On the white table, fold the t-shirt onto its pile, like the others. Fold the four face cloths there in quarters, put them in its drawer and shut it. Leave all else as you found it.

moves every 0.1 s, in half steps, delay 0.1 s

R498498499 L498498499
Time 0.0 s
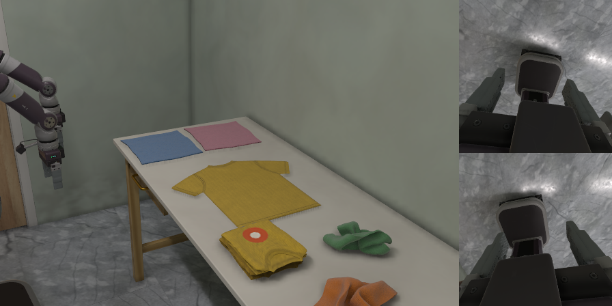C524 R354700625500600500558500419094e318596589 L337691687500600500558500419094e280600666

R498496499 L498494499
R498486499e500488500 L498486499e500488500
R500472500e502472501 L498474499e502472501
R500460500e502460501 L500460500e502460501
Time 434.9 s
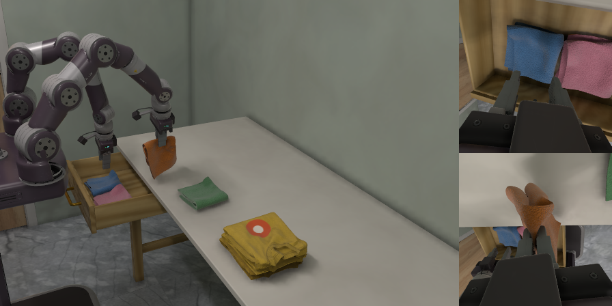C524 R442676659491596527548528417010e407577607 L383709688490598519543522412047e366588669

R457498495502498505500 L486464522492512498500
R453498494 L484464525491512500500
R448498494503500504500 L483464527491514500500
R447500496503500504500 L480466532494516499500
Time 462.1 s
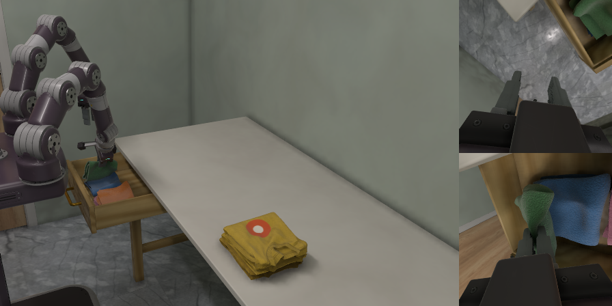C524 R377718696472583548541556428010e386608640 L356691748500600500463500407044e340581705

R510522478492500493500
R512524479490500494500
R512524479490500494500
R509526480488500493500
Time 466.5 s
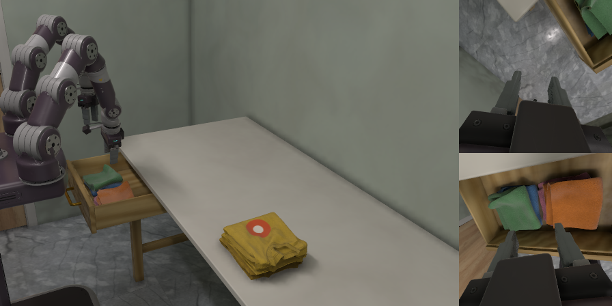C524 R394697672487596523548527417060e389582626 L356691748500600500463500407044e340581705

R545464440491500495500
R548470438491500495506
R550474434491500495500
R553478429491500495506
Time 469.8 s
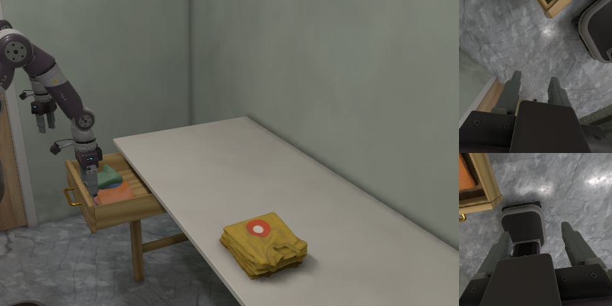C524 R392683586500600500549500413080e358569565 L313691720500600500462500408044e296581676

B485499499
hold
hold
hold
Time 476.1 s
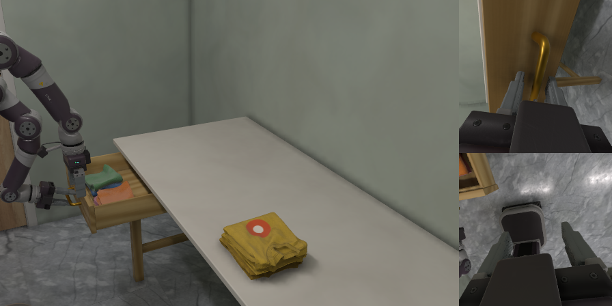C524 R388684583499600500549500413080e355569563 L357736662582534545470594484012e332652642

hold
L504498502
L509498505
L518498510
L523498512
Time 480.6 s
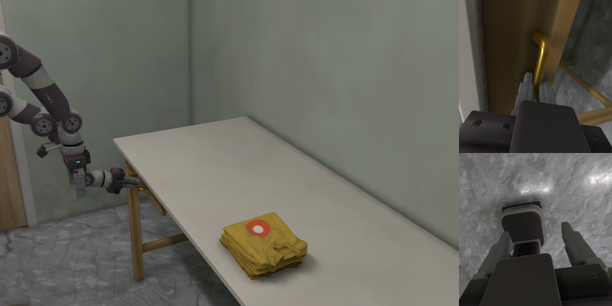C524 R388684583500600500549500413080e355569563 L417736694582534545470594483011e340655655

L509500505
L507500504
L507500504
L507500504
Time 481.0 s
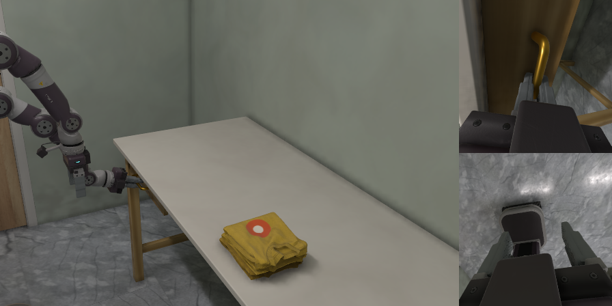C524 R388684583500600500549500413080e355569563 L418736695582534545470594483011e340656655

hold
hold
L507500504500500500520
hold
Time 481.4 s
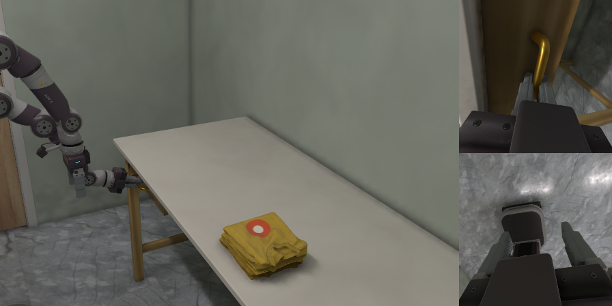C524 R388684583500600500549500413080e355569563 L418736695582534545470594483011e340656655

hold
hold
L495494497501500498504
L484490491
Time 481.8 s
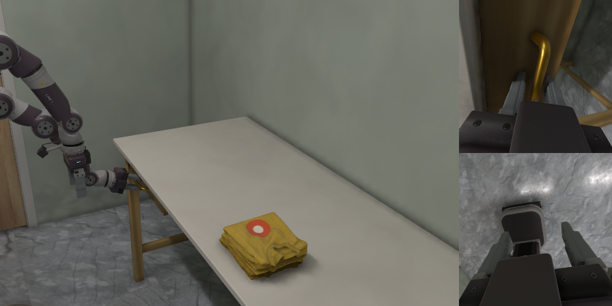C524 R388684583499600500549500413080e355569563 L419736695582534545470594483036e340657655

L472488485500500500505
L466482479
L459480475500500500506
L453478477499500502500
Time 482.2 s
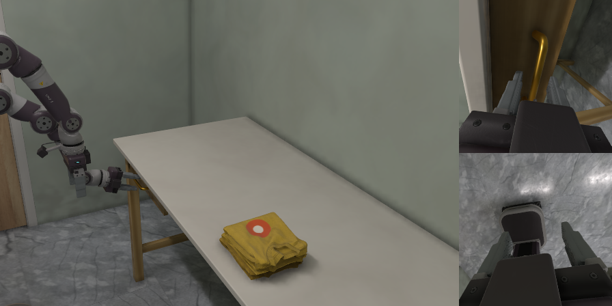C524 R388684583499600500549500413080e355569563 L414734692582534545470594483047e340652654

L451478478497500505507
L450474480496500507500
L447472480495500509507
L446470482495500509500
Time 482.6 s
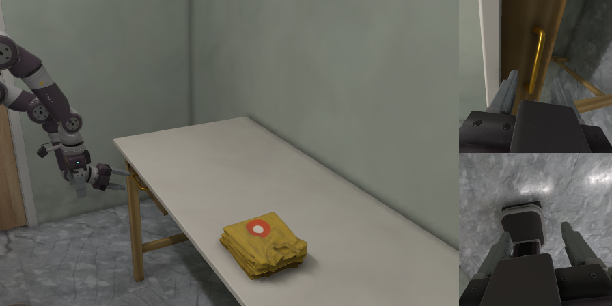C524 R388684583499600500549500413080e355569563 L402728687581540544465592481060e339639654

L443468483494500511507
L443466483494498511500
L445464484492498511500
L446462487492498511500
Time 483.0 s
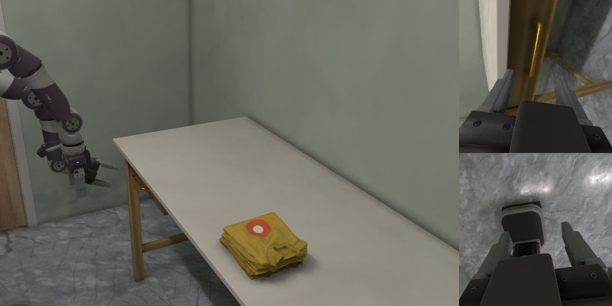C524 R388684583499600500549500413080e355569563 L391723684577547543459588477067e336629654

L448462488492498511500
L451464489492498511500
L454464489492496511503
L457464491492496511500
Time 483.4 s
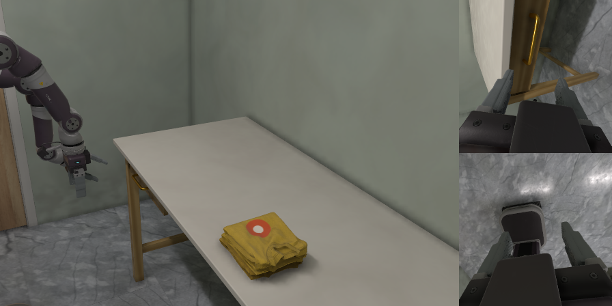C524 R388684583499600500549500413080e355569563 L379714681572557541451582470067e331613653

L459466491493498510500
L464470492493498508500
L470474493493498508500
L481482497
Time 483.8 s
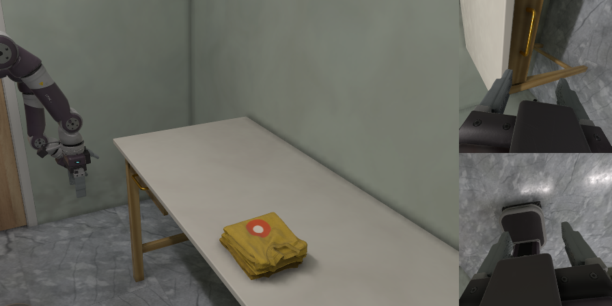C524 R388684583499600500549500413080e355569563 L373709679568563539447578466070e327605653

hold
hold
hold
hold
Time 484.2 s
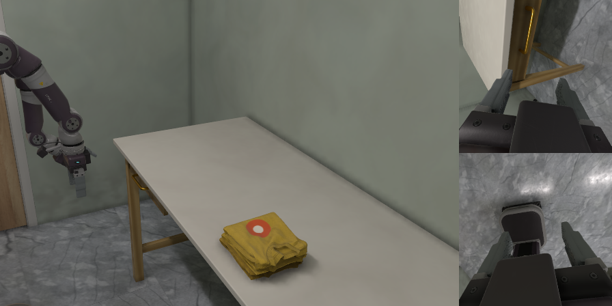C524 R388684583499600500549500413080e355569563 L371707679567564538446577465070e325602653

hold
hold
hold
hold
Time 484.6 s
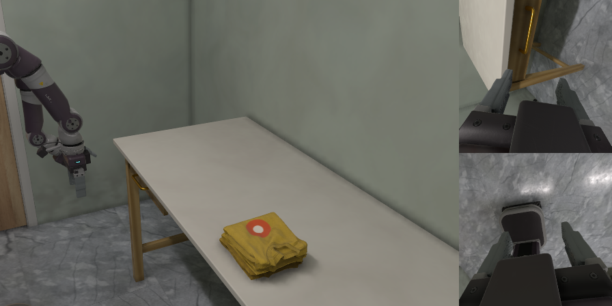C524 R388684583499600500549500413080e355569563 L371707679567564538446577465070e325602653

hold
hold
hold
hold
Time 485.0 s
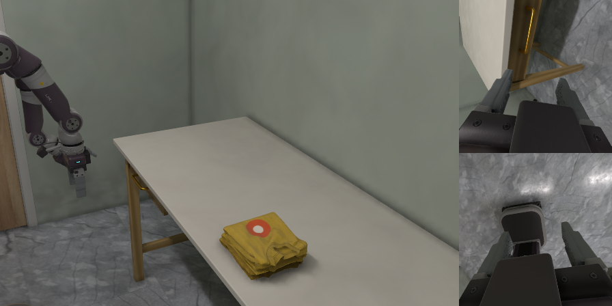C524 R388684583499600500549500413080e355569563 L371707679567564538446577465070e325602653

done
